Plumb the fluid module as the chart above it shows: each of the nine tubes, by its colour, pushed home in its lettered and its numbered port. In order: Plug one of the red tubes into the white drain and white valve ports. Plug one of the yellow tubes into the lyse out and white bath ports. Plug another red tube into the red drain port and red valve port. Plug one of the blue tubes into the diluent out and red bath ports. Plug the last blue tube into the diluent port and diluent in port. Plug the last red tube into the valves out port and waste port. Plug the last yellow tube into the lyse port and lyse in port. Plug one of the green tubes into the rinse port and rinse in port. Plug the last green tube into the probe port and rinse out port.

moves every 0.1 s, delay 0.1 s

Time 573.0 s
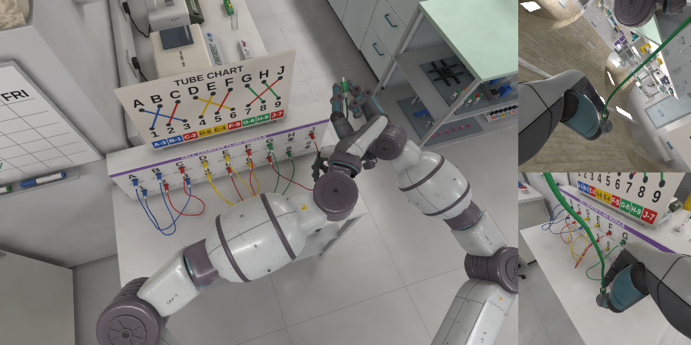C564 R554728356478590461426511566005t522540654i524576655m509554592e659712282 L547629365471483594404505472000t521458653i524430655m509445578e440663254

Rt500505500i501495500
Rt500503499i501497499
Rt500507497i501493497m500500498
Rt501511496i501490496m500499496
hold
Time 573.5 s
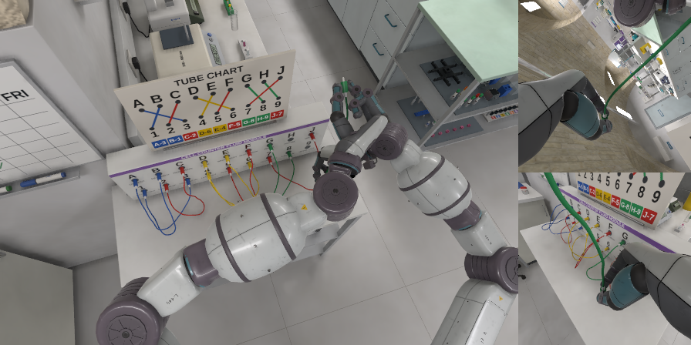C564 R554728356478590461426511566000t521543654i524573655m509554592e659711282 L547629365471483594404505472000t521458653i524430655m509445578e440663254

Rm500500496
Rt501511497i502488497m500500496 L499501499t502486496
R502500500504498500500t502515495i503485495m500500496 L493510494498500500500t503485496i503515495
R504500500509495499500m500500496 L484520488496500499500e478519502
R506499499514492498500t502516495i502485495m500500496 L474531482493500498500e469526501
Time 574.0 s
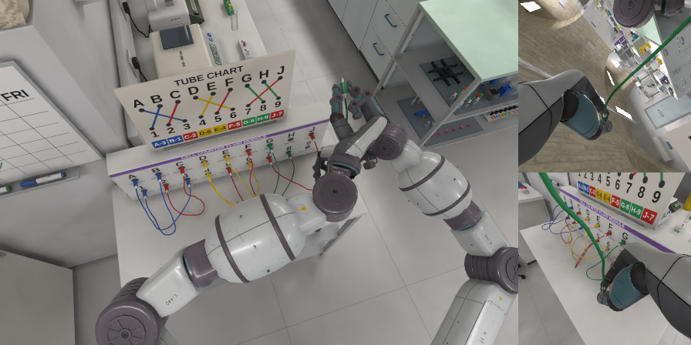C564 R555729356479591464425508565000t521544653i525573655m509554585e660712281 L546632364471484595404505472000t522458653i525430655m509445578e436666254

R506498499517491498500m500500496 L468538479492500497500e461524493
R509500499519490498500 L466542477491500497500
R510501499519489498500m500501498 L469544478491500497500
R511502502520488497500 L475546484490500497500
R511502508521488497500 L481549493489500497500e479518494
